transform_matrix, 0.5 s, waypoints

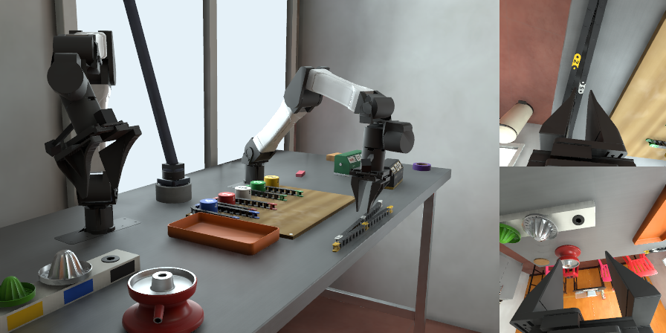R 262 -448 154, 48 7 -87, -16 99 -1, 75. L 515 128 30, -1 -9 -100, -99 -16 3, 23. Camera 1040 -1027 388, -59 78 -20, 80 60 1
right matrix: -0.862 -0.157 0.481 0.262 -0.141 0.988 0.069 -0.448 -0.486 -0.008 -0.874 0.154; gripper: 0.075
left matrix: 0.166 -0.986 -0.010 0.515 -0.982 -0.164 -0.094 0.128 0.091 0.026 -0.996 0.030; gripper: 0.023

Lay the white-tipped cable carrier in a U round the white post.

right matrix: -0.862 -0.157 0.481 0.262 -0.141 0.988 0.069 -0.448 -0.486 -0.008 -0.874 0.153
left matrix: 0.166 -0.986 -0.015 0.514 -0.982 -0.164 -0.094 0.129 0.090 0.030 -0.995 0.006
